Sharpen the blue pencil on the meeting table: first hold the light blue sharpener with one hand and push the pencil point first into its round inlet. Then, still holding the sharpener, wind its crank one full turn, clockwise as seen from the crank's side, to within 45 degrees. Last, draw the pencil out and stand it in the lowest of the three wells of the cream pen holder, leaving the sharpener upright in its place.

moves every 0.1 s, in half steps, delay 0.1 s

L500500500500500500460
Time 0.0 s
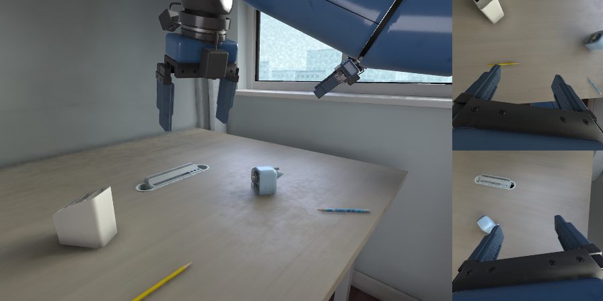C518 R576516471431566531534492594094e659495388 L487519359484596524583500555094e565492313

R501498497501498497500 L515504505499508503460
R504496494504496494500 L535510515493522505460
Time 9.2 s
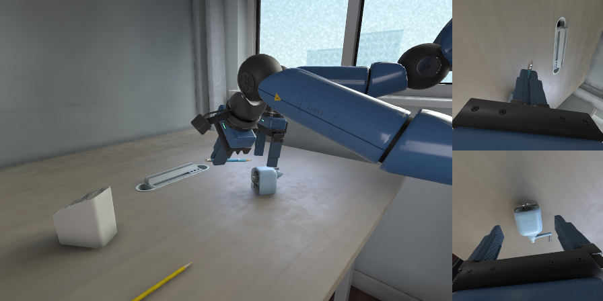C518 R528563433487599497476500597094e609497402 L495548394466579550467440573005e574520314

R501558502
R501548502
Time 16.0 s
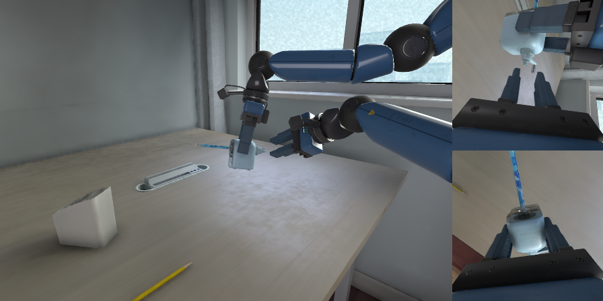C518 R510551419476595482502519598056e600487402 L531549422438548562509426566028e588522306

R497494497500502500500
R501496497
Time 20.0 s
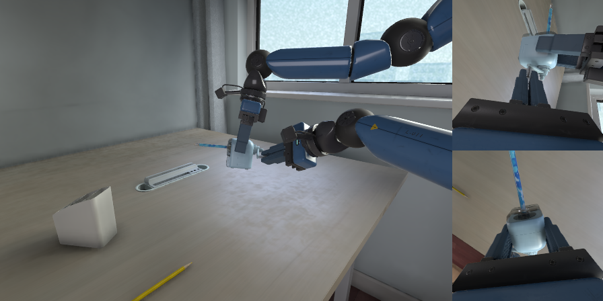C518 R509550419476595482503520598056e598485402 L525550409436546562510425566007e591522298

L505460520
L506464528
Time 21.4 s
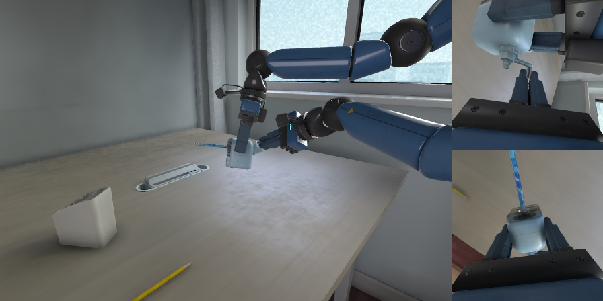C518 R509550419476595482504520598056e598485402 L526549431437546562510425565007e585521317

L499512498
L499504498
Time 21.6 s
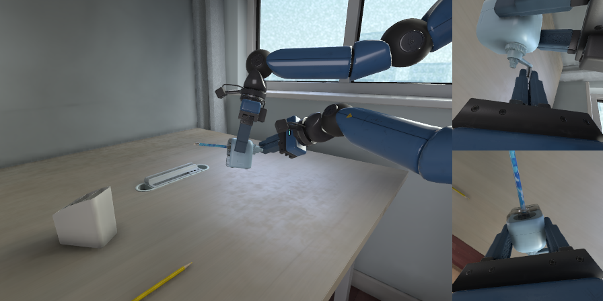C518 R509550419476595482504520598056e598485402 L526552431437546562510425565007e585521317

hold
hold
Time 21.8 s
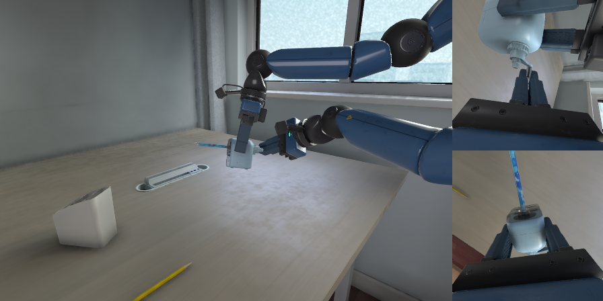C518 R509550419476595482504520598056e598485402 L526553430437546562510425565007e585521317

hold
hold
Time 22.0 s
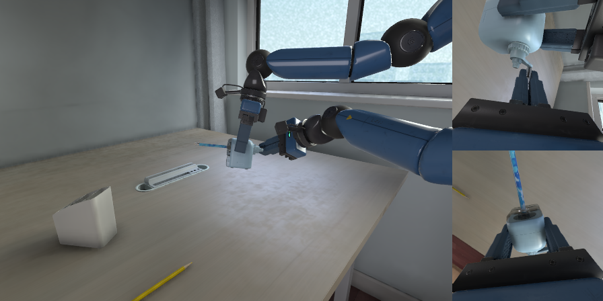C518 R509550419476595482504520598056e598485402 L526553430437546562510425566007e585521317

L500500500500500500520
hold
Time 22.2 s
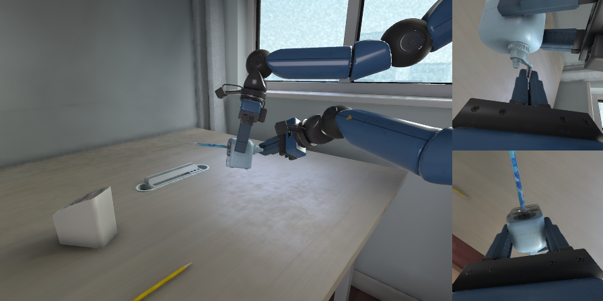C518 R509550419476595482504520598056e598485402 L526553430437546562510425566007e585521317

hold
hold
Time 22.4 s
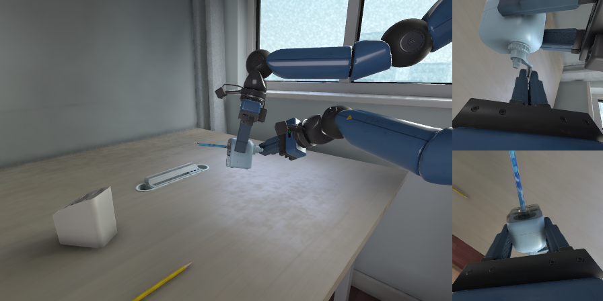C518 R509550419476595482504520598056e598485402 L526553430437546562510425566007e585521317

hold
hold
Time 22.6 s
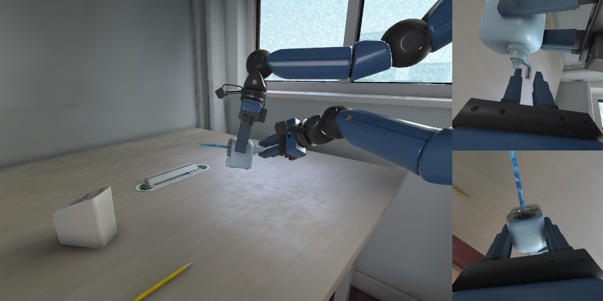C518 R509550419476595482504520598056e598485402 L526553430437546562510425566027e585521317

L506494494
L517486483
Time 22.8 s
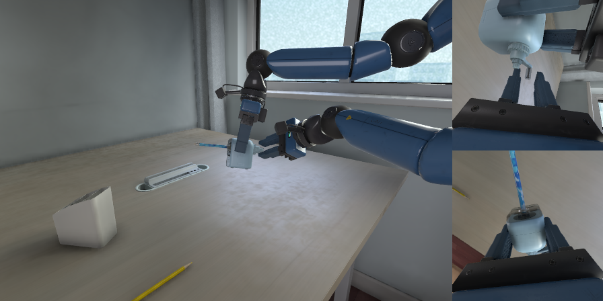C518 R509550419476595482504520598056e598485402 L526553430437546562510425566027e585521317

R495500504501496504500 L523480462501500496500
R489502510503490508500 L518476438500502487500
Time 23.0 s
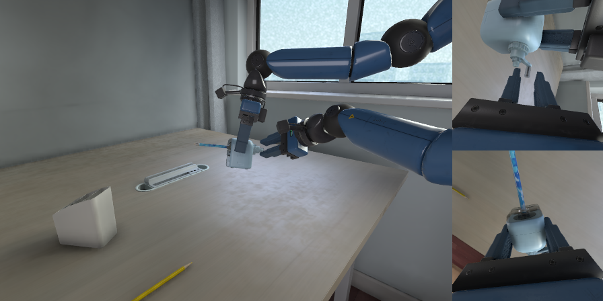C518 R509550419476595482504520598056e598485402 L527551429437546562510425566027e586521315

R488502515505480513500 L500472417499504475500
R489506517509472520500 L479470406497506463500
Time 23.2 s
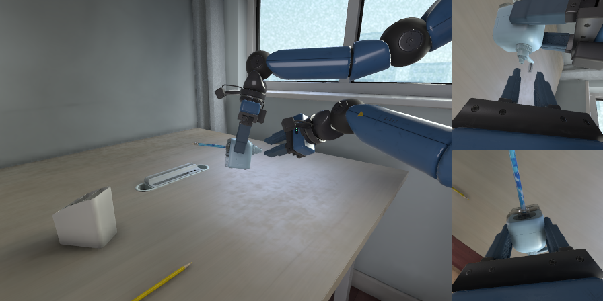C518 R508550420474595482500519598056e597484403 L529549423439549563507425566027e587522309

R500512511513466525500 L461466408498508454500
R517514500516462528500 L448458419499508449500
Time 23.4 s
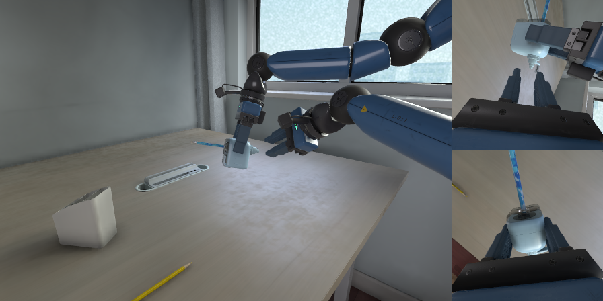C518 R507551422469593482488515598056e598485404 L527546412448557563498425566027e589522302

R535516485520458531500 L438456433497508444500
R548520468522454532500 L429458443497510439500
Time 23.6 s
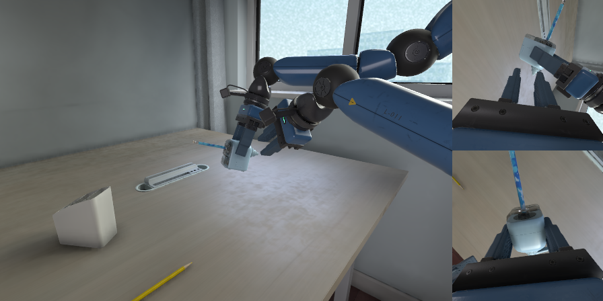C518 R508553422462591483473507596056e604492402 L522541403462566564486427567027e589522302

R548524457524456532500 L427476445497510439500
R539524454523460530500 L432502446494508443500
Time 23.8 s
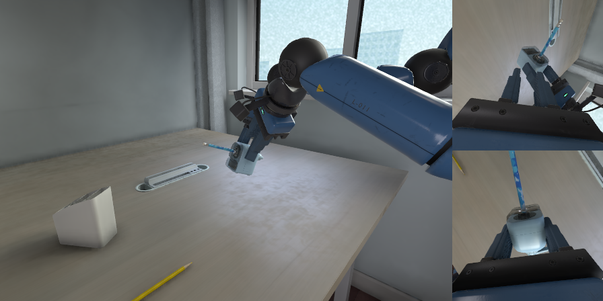C518 R513555419454587484457494590056e614502398 L514537397480573565473432568027e582521309

R525520463520468525500 L445516454495506455500
R513516476514480516500 L463518467497504469500
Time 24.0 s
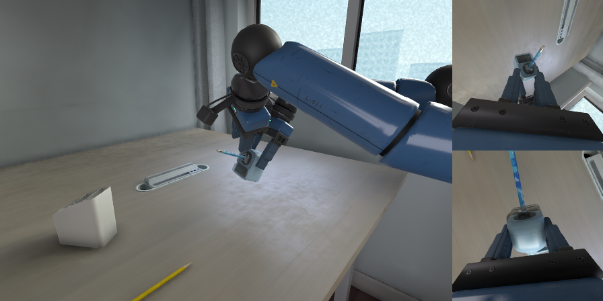C518 R518558414447583484445481581056e623509394 L507537391499577564461441571027e571519313

R506508487507490508500 L483514481498502484500
R504502494503496503500 L493506492498500494500
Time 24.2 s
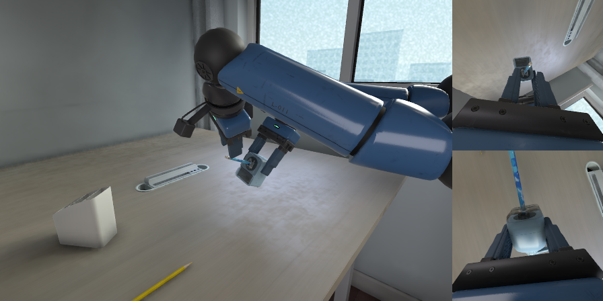C518 R519560411443581484440472575056e628512392 L503539387510577563455447572027e565518315

hold
hold
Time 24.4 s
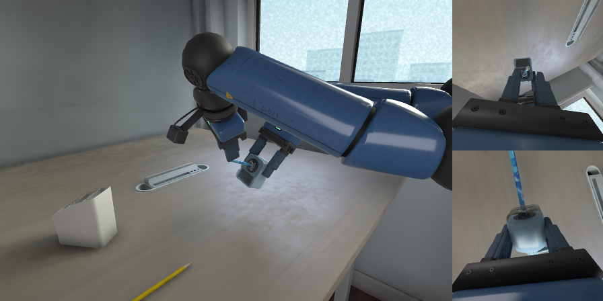C518 R519560410442580484439470574056e628512391 L502540386512577563454448572027e563517315

hold
hold
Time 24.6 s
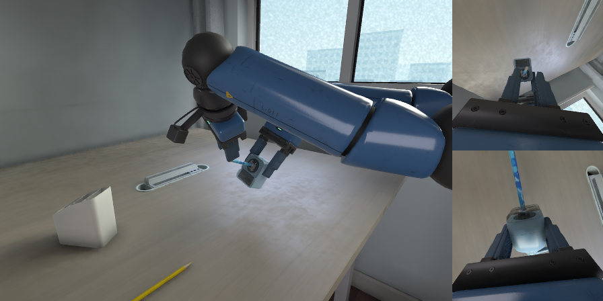C518 R520560410442580484439470574056e628512391 L502540386512577562454449572027e563517315

hold
L506516511500500500496
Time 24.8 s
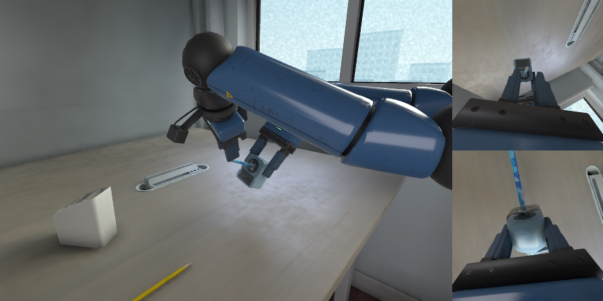C518 R520560410442580484439470574056e628512391 L502540386512577562454449572027e563517315

L508530523
L508532527
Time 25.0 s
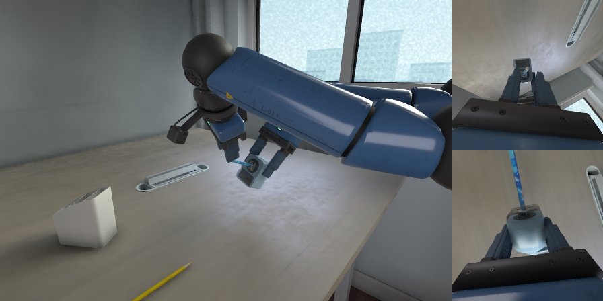C518 R520560410442580484439470574056e628512391 L502541387512577562454449572027e564517315

L506526521
L504514511
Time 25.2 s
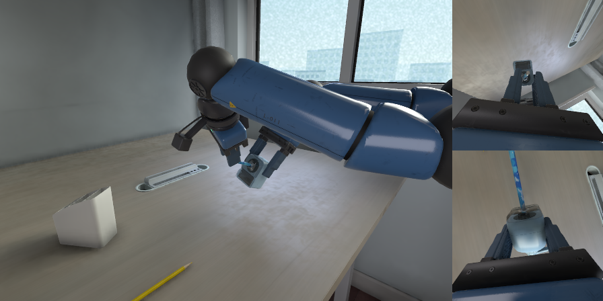C518 R520560410442580484439470574056e628512391 L503545390512577562454449572023e564517316

L501504502
hold
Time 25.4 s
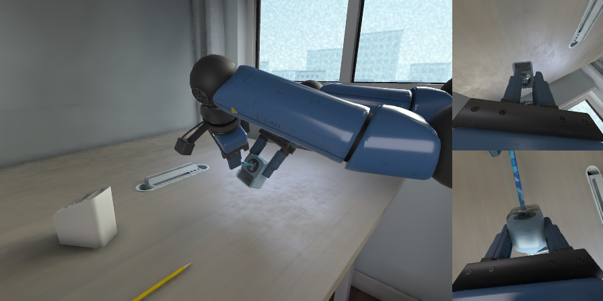C518 R520560411442580484439470574056e628512391 L503547392512577562454449572023e564517316

L499498498500498500476
hold
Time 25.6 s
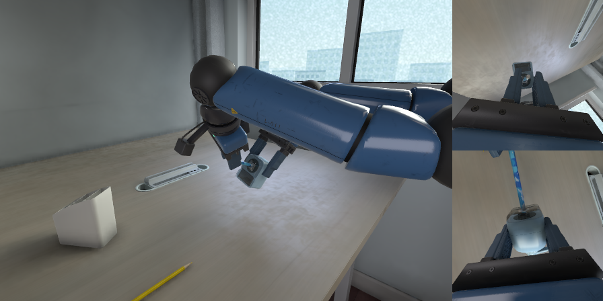C518 R520560410442580484439470574056e628512391 L503547392512577562454449572023e564517316

hold
hold
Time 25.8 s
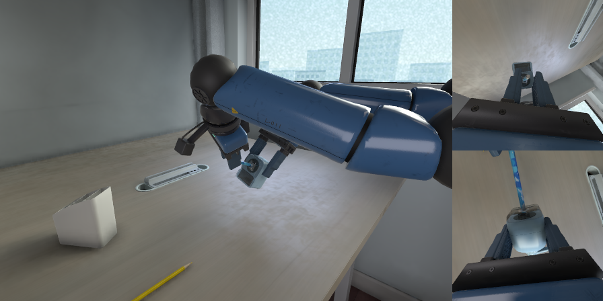C518 R520560410442580484439470574056e628512391 L503547392511577562453449572023e564517316

hold
L502500499
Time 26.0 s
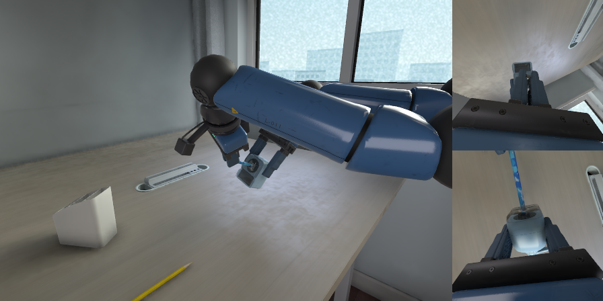C518 R520560411442580484439470574056e628512391 L503547392511577562453449572006e564517316

hold
hold
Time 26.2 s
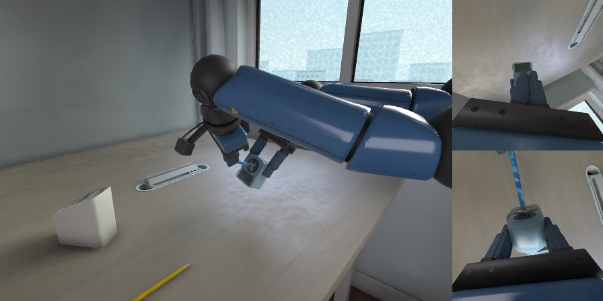C518 R520560411442580484439470574056e628512391 L503547392511577562453449572005e564517316

hold
L492494490
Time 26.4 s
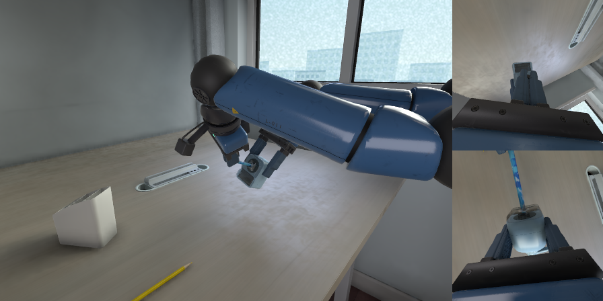C518 R520560411442580484439470574056e628512391 L503547392511577562453449572005e565517316

L483488481
L471480468
